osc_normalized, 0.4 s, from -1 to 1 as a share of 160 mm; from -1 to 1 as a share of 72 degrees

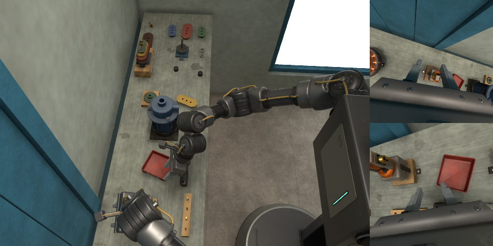R 638 -106 108, 47 16 -87, 12 -99 -12, 46. L 755 133 284, 51 -13 -85, 6 -98 18, 46. Base. Camera 498 406 1265, 7 -54 -84, -99 -10 -1

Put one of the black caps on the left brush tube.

[-0.002, -0.006, -0.001, -0.003, 0.001, 0.000, 0.16, 0.002, -0.007, 0.002, 0.000, 0.000, 0.000, 0.16, -0.093, 0.009, -0.156]
